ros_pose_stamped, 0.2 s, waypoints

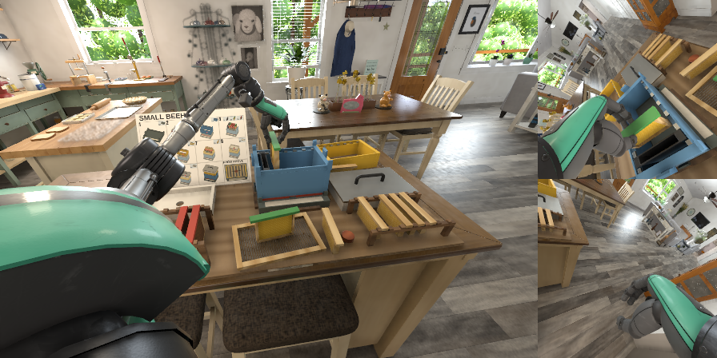R 382 -405 1271, -1 0 -100, 100 0 -1, 28, tips 15 26 124, 24 68 126, 6 68 125, -10 40 66, -21 39 60. L 553 510 1144, 11 14 -98, -78 62 0, 16, tips 15 -30 125, 23 -61 126, 7 -61 126, -10 -43 56, -22 -42 51. Base. Head 45 32. Camera 81 63 1419, 58 59 -55, 70 -71 -3
right_pose: {position: {x: 0.3816, y: -0.4048, z: 1.2708}, orientation: {x: -0.708, y: -0.706, z: 0.002, w: 0.003}}
right_gripper: {position: 0.0278}
right_thumb: {thumb_x: 0.0151, thumb_y: 0.0256, thumb_z: 0.1241}
right_index: {index_x: 0.0237, index_y: 0.0683, index_z: 0.1255}
right_middle: {middle_x: 0.0061, middle_y: 0.0685, middle_z: 0.1252}
right_ring: {ring_x: -0.0098, ring_y: 0.0399, ring_z: 0.0659}
right_little: {little_x: -0.0211, little_y: 0.0387, little_z: 0.0599}
left_pose: {position: {x: 0.5531, y: 0.5096, z: 1.1443}, orientation: {x: -0.431, y: 0.898, z: 0.040, w: 0.078}}
left_gripper: {position: 0.0160}
left_thumb: {thumb_x: 0.0149, thumb_y: -0.0299, thumb_z: 0.1245}
left_index: {index_x: 0.0235, index_y: -0.0608, index_z: 0.1258}
left_middle: {middle_x: 0.0065, middle_y: -0.0608, middle_z: 0.1256}
left_ring: {ring_x: -0.0101, ring_y: -0.0430, ring_z: 0.0559}
left_little: {little_x: -0.0220, little_y: -0.0419, little_z: 0.0508}
base: {forward: 0.0000, left: 0.0000, turn_left: 0.000}
head: {pan: 0.777, tilt: 0.558}

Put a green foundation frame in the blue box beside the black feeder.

right_pose: {position: {x: 0.3815, y: -0.4048, z: 1.2708}, orientation: {x: -0.708, y: -0.706, z: 0.002, w: 0.003}}
right_gripper: {position: 0.0283}
right_thumb: {thumb_x: 0.0144, thumb_y: 0.0250, thumb_z: 0.1241}
right_index: {index_x: 0.0236, index_y: 0.0674, index_z: 0.1254}
right_middle: {middle_x: 0.0060, middle_y: 0.0677, middle_z: 0.1252}
right_ring: {ring_x: -0.0098, ring_y: 0.0399, ring_z: 0.0654}
right_little: {little_x: -0.0208, little_y: 0.0386, little_z: 0.0599}
left_pose: {position: {x: 0.5532, y: 0.5096, z: 1.1100}, orientation: {x: -0.432, y: 0.898, z: 0.039, w: 0.078}}
left_gripper: {position: 0.0011}
left_thumb: {thumb_x: 0.0161, thumb_y: -0.0387, thumb_z: 0.1224}
left_index: {index_x: 0.0228, index_y: -0.0563, index_z: 0.1245}
left_middle: {middle_x: 0.0064, middle_y: -0.0565, middle_z: 0.1242}
left_ring: {ring_x: -0.0102, ring_y: -0.0432, ring_z: 0.0558}
left_little: {little_x: -0.0212, little_y: -0.0411, little_z: 0.0514}
